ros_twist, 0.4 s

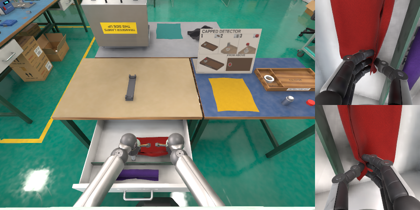R 462 -84 665, 21 1 -98, 98 0 21, 2, tips 0 -16 144, 23 -4 145, 0 4 148, -23 -4 145. L 459 132 665, 20 0 -98, -98 0 -20, 2, tips 0 23 143, 23 6 144, 0 4 144, -23 6 143. Base. Head 0 52. Camera 128 0 1524, 62 0 -78, 0 -100 0

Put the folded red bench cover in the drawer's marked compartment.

right_twist: {linear: {x: 0.004, y: 0.002, z: -0.043}, angular: {x: 0.00, y: 0.14, z: 0.00}}
right_gripper: {position: 0.000}
right_thumb: {thumb_x: 0.000, thumb_y: 0.000, thumb_z: 0.000}
right_index: {index_x: 0.000, index_y: 0.000, index_z: 0.000}
right_middle: {middle_x: 0.000, middle_y: 0.000, middle_z: 0.000}
right_ring: {ring_x: 0.000, ring_y: 0.000, ring_z: 0.000}
left_twist: {linear: {x: 0.004, y: 0.000, z: -0.043}, angular: {x: 0.01, y: 0.16, z: -0.01}}
left_gripper: {position: 0.000}
left_thumb: {thumb_x: 0.000, thumb_y: 0.000, thumb_z: 0.000}
left_index: {index_x: 0.000, index_y: 0.000, index_z: 0.000}
left_middle: {middle_x: 0.000, middle_y: 0.000, middle_z: 0.000}
left_ring: {ring_x: 0.000, ring_y: 0.000, ring_z: 0.000}
cmd_vel: {linear: {x: 0.000, y: 0.000}, angular: {z: 0.000}}
head: {pan: 0.00, tilt: 0.00}
